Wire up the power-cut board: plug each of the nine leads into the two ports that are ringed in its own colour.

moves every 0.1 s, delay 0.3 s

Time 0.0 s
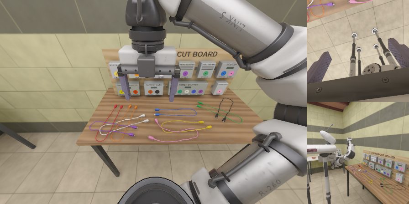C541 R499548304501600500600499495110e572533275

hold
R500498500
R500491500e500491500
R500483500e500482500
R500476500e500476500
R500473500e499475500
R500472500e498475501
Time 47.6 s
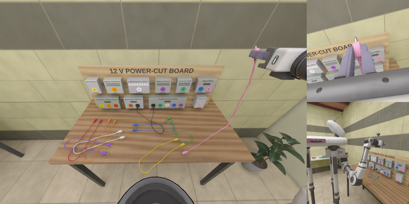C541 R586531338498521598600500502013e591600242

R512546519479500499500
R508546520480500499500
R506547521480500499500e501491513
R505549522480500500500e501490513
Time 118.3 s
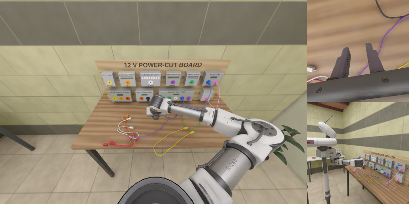C541 R500637362500591542600499502030e578573292

R452505469494500500500
R453505468494500500500
R453504468494500500500e462503534
R452504468493500500500e461501533
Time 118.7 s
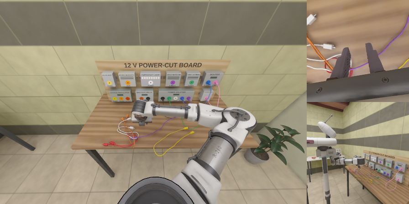C541 R481639349500594535600500502030e568573306

R455504471494500500500e459503530
R472503482e473504518
R489501493e492501506
hold
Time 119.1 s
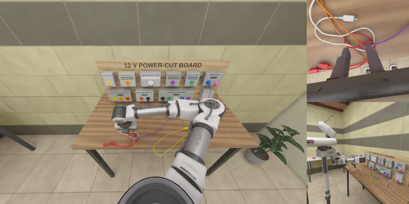C541 R462641336500596527600499501030e551574319

hold
hold
hold
hold
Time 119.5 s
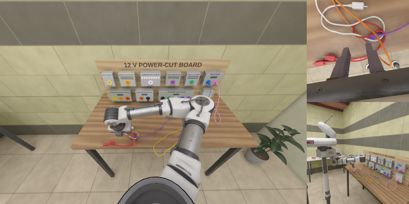C541 R459640334500597526600499501030e549574321

R500500501
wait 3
R482501488497500500500e481501511
R463502475494500501500e461504520
R452504468494500500500e451506524
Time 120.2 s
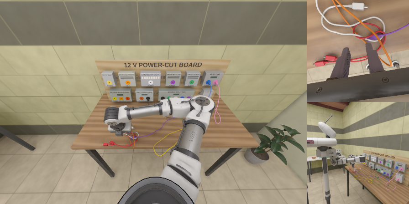C541 R459640334500597526600499501030e549574321

R453506468495500500500e447506520
R460504474e453505515
R469503479
R479502486499500501500
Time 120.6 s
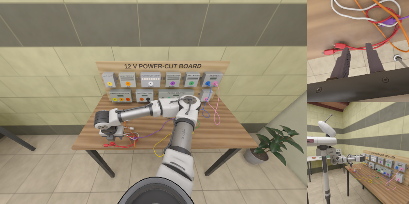C541 R444643324500598519600500501030e530577329

R487503491
R494505497
R498511499
R500519500
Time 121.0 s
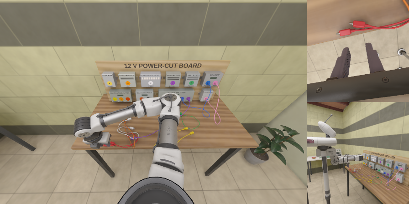C541 R433644317500598517600500501030e519579332

R500525500
R501529501e499511500
R500528503
R500520513
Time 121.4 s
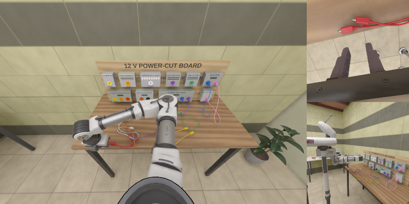C541 R432650316500599517600500501030e518583332

R500510523
R500503530
R500500530e504496499
R500500530
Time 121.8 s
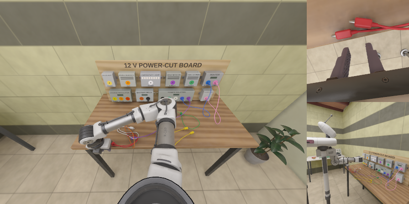C541 R432659320499599517600500501030e519586332

R500500530
R500500526
R500500521
R500500514
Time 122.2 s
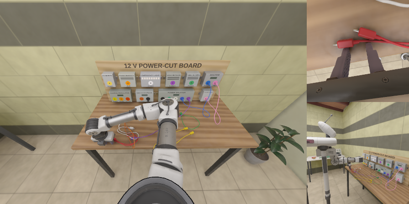C541 R432660332500599517600500501030e520586332

R500499508
R500494503
R500489499e500491502
R499484497
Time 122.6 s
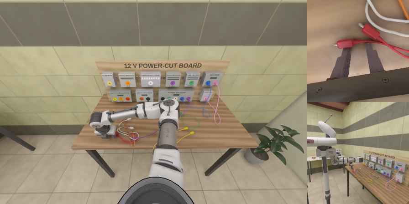C541 R431660340499599517600500501030e521586332

R499482497
R500485497
R501490498
hold
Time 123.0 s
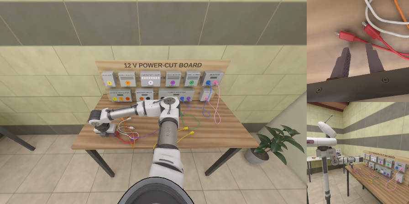C541 R431654340499599517600500501030e521582332

hold
hold
R502494505501502499497
R504489510502504499500
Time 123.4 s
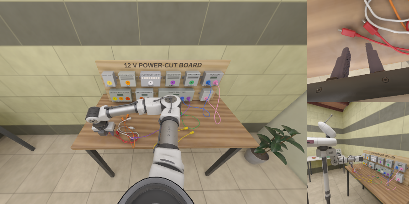C541 R432651339499599517600500501030e521581332

R506486513503509500500
R507487514504513500500e501489500
R507489516505516499500e500488500
R508491516505517499500
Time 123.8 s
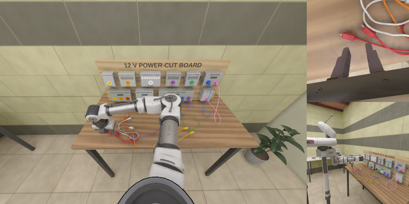C541 R433647342501598520600500495027e522579332

R508494517505518499500
R508493518505518499500
R508496517505517498500
R509497518505517497500
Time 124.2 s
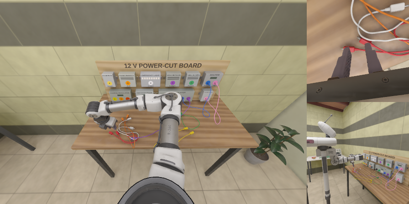C541 R436644349508596525596500471027e521576332

R509498518505517497500e492493501
R509499518505518497500
R508499518504518497500
R509500518504517496500
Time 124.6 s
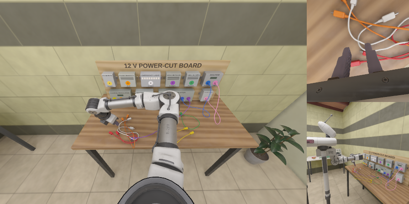C541 R440642357518594529585500448027e518574332

R509501518504517496500
R509502518504517496500
R508502518503517496500e484501502
R508502518503517496500e483500502
